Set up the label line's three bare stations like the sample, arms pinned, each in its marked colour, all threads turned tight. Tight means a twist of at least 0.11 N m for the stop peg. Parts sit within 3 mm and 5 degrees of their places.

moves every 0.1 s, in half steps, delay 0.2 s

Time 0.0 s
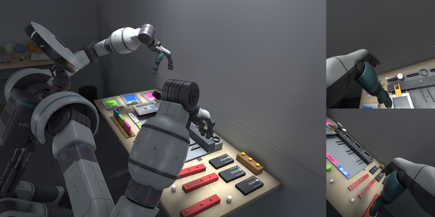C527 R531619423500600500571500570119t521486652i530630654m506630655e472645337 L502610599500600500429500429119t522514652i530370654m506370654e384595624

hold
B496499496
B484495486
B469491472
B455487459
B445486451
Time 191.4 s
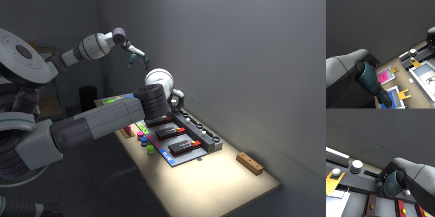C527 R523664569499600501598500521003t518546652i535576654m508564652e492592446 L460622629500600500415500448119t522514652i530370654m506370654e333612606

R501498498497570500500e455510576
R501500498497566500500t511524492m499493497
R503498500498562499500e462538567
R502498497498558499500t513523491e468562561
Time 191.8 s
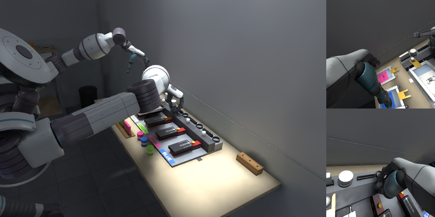C527 R523664569499600501596501473002t515547652i534575654m509563653e484593460 L460622629500600500415500448119t522514652i530370654m506370654e333612606

R504500495497548500500t514522492m500493496
R504500498497534500500
R504498501498524499500
R506500499498518499500t515523491i498488495m499494496
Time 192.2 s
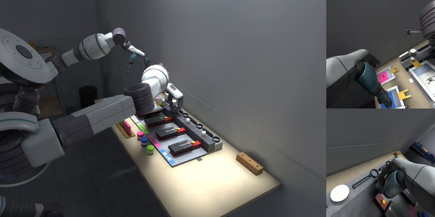C527 R522664569499600501580501440000t515547652i534574654m509562652e478602471 L460622629500600500415500448119t522514652i530370654m506370654e333612606

R506500499498518499500
R506500499500518500500
R506498499500514500500t516523492
hold
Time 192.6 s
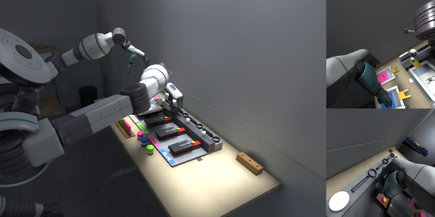C527 R522664569500600500572500430000t514548651i534574654m509563652e474604476 L460622629500600500415500448119t522514652i530370654m506370654e333612606

Rt517522492i497488496
hold
hold
R507500500500514500500t518523491
R509500502500526500500
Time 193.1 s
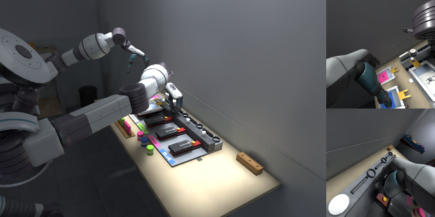C527 R522664568499600500569501427000t515548652i534574654m508563652e472605478 L460622629500600500415500448119t522514652i530370654m506370654e333612606

R508500503498532499500
R508500503500532497500t509523492i498490497m499492497
R509500502501530498500
R508500499500526500500
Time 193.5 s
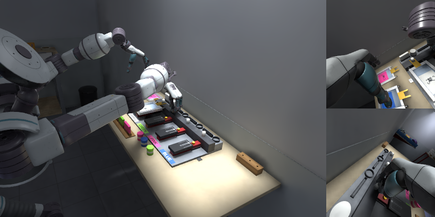C527 R522664568499600500556500417000t515548651i533573654m508563652e466607484 L460621629500600500415500448119t522514652i530370654m506370654e333612606

R507500498500516500500
R506500499t511524492i498490497m500491496
Ri498489496
Rm499490495
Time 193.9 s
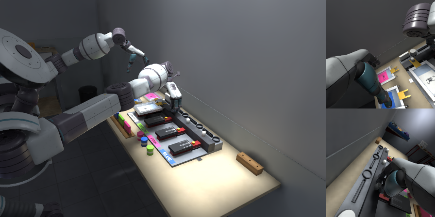C527 R522664569499600500544501410000t513549651i533572654m508563653e455611494 L460622629500600500415500448119t522514652i530370654m506370654e333612606

Rt511524491i498489496
R502502501500500500500t511525491
hold
hold
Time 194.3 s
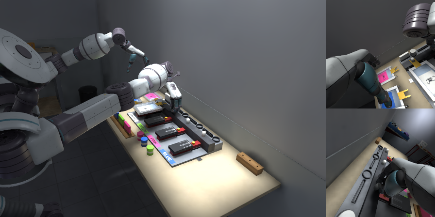C527 R522664569500600500543501410000t513548652i533572654m508563653e454611494 L460622629500600500415500448119t522514652i530370654m506370654e333612606

hold
R502502501
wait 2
Rt511523491m499491495
Rt511522491i498489496m499492495
Rt510512495i499494498m500500498
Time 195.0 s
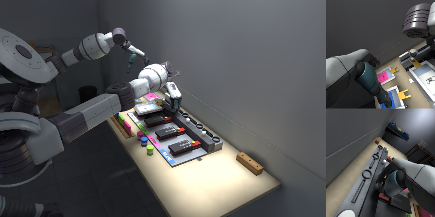C527 R522664569500600500543500410000t513549652i533572654m508563653e455611493 L460622629500600500415500448119t522514652i530370654m506370654e333612606

Rt509495499i500502499m500512501
Rt509485501i500507500m501517502
Rt509484502i500508501m501516503
Rt508487502m501509501
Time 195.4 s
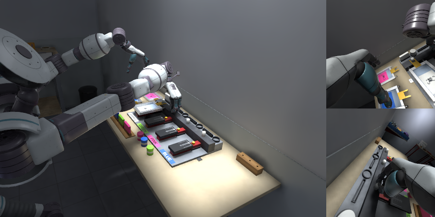C527 R522664569500600500543500410001t514548651i534573654m508566653e455611493 L460622629500600500415500448119t522514652i530370654m506370654e333612606

R504500498500498500500t502496501i500502500m500503500
R515500484500490500500t499501501
R528498473500482500500m500499500
R538500483500472500500t499503500
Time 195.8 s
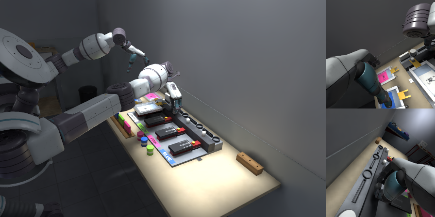C527 R522664569499600500543501410029t523532653i534581655m509582655e455611493 L460622629500600500415500448119t522514652i530370654m506370654e333612606

R538500509500464500500t500509499
R527502538500460500500t503514498
R510502553501460498500t506518498m501499499
R484502541501464498500t505516498m501499500
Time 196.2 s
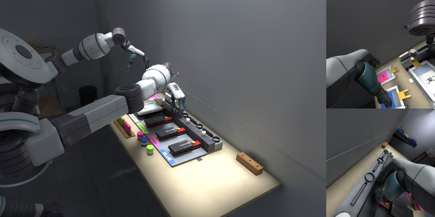C527 R527664567499600500559500420037t516523654i534580654m508581655e466608484 L460621629500600500415500448119t522514652i530370654m506370654e332612606

R463498519501466498500t501502500e548476454
R456498492501468498500t499496500
R457498464503466500500t499495501
R461500445502466501500m499495498
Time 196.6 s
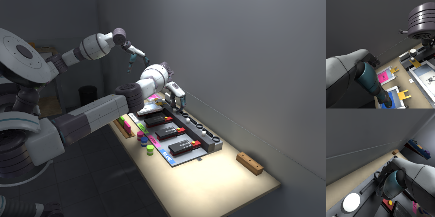C527 R525665575500600499578500437019t523541652i534580654m509581655e468607483 L460622629500600500415500448119t522514652i530370654m506370654e333612606

R486496439500464503500m499494497
R510498444499462504500i498494499m499499499
R541498473500460503500
R556500510500460503500i500499500m500501501
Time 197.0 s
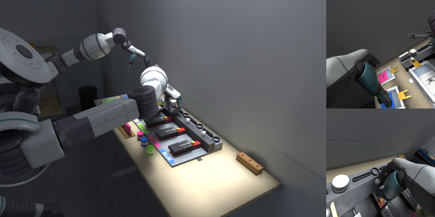C527 R519664567502600500589499454026t522536653i535586655m509580654e484602463 L461622629500600500415500448119t522514652i530370654m506370654e333612606

R544502548499460502500e498518506
R519502570500460500500
R484502571501458498500
R459502557503460500500t513501501
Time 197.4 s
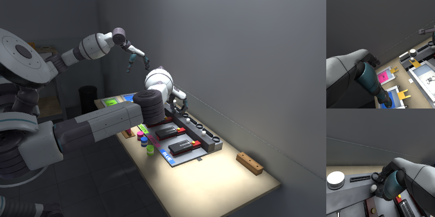C527 R527664566500600500599500484024t519535653i534580654m509581654e489602455 L460622629500600500415500448119t522514652i530370654m506370654e332611606

R448500526503460500500t517502501
R448498493503460500500t523499503e532490439
R482500451501462498500t512501500e546488404
R508500430502460501500t503499500e548498394
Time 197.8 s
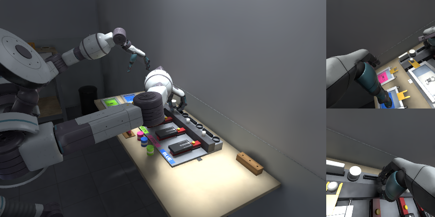C527 R524664573499600499600501510024t505535651i534580654m509581655e489604455 L461621627500600500414500448119t522514652i530370654m506370654e333611606

R539502436500462503500t498499500m499489497e539508409
R552504459500466503500m499490497e527512432
R535502494499480502500i496492498
R491498536i498495499m501500500
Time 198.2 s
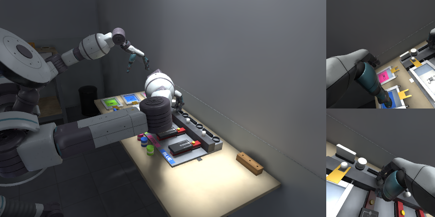C527 R520664567501600501590499543029t523536653i538587656m509583655e497603438 L459622630500600500415500448119t522514652i530370654m506370654e332612606

R474500543i499499500m500502500
R485500523i500501501m500502501
hold
R502498497502500501500
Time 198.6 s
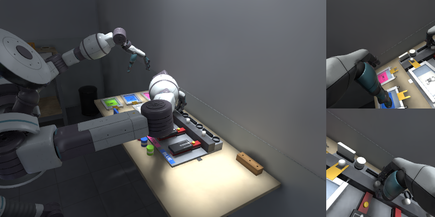C527 R523664568500600500586500550024t521535653i533580654m509579654e497604438 L461622628500600500415500448119t522514652i530370654m506370654e333612606

hold
hold
hold
hold
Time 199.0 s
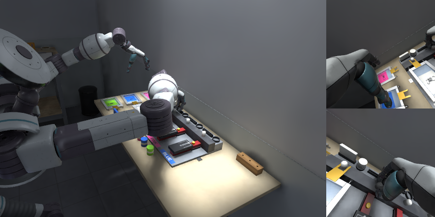C527 R523664568500600500586500550024t521536653i534580655m509580655e497604439 L460621628500600500415500448119t522514652i530370654m506370654e333612606

R499502502
R499502502
hold
R500500503
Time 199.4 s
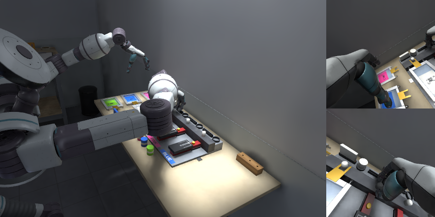C527 R523664569500600500586500550024t521536653i534580655m509580655e497605439 L460622629500600500415500448119t522514652i530370654m506370654e333612606

hold
hold
Rt500501501i500497500m500498500
Rt500504501i500494500m500495500
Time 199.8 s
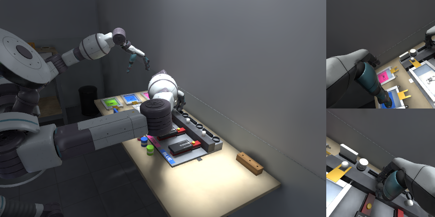C527 R523664569500600500586500550024t521536653i534580655m509580655e497605439 L460622629500600500415500448119t522514652i530370654m506370654e333612606

Rt500505500i500493500m500495500
Rt500507500i500493500m500494500
Rt500506500i500498500m500494500
Rt500505500i499499499m500494500
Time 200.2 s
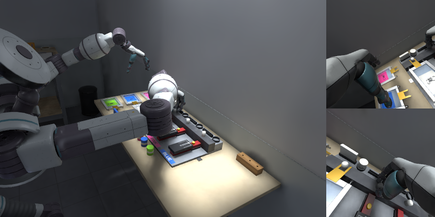C527 R523664569500600500586500550018t521538654i534576655m509577655e497605439 L460622629500600500415500448119t522514652i530370654m506370654e333612606

Rt500506498i499494498m500498498
Rt501514495i498489497m500494496
R498502499500504500500t502519493i498486496m499491495
R498500499500530500500i498488496
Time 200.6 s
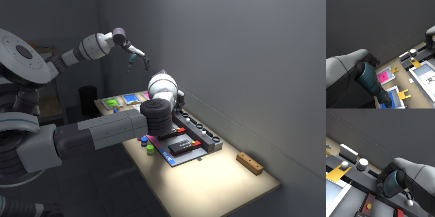C527 R523664569500600500586500550011t521542654i534575655m509573655e497605439 L460622629500600500415500448119t522514652i530370654m506370654e333612606

R498500499500556500500i498488496e477486553
R500500500498572499500t503520493i497486495m500492496
R500500500497574500500t505522492i496485495m500490496
R501500498497574500500t507525491m499488495e457498576
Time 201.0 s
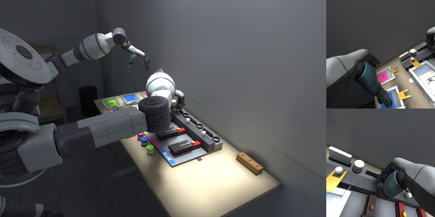C527 R523665570500600501596500527007t519544653i535572655m508572654e495604444 L460622629500600500415500448119t522514652i530370654m506370654e333612606

R500500497497570500500m499487494
R499500494498552499500t511524491
R499500494498534499500t514524491
R500498497500498500500
